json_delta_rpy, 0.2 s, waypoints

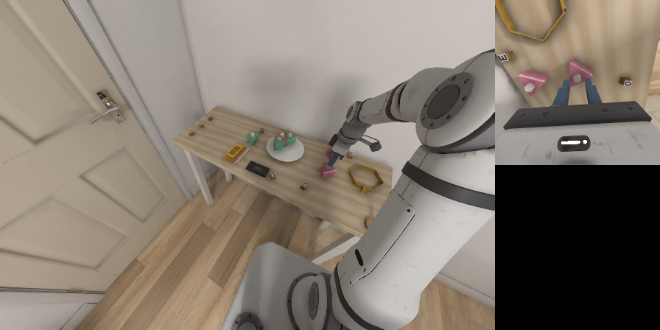R 544 69 886, 1 1 -100, -98 21 -1, 29. Base. Camera -9 184 1408, 56 28 -78, 45 -89 0

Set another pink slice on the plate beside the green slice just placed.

{"arm": {"position": {"x": 0.6, "y": -0.9, "z": -19.2}, "rotation": {"roll": 0.0, "pitch": -0.1, "yaw": -0.5}, "grip": 0.31}, "base": {"forward": -0.2, "left": 0.0, "turn_left": 0.0}}
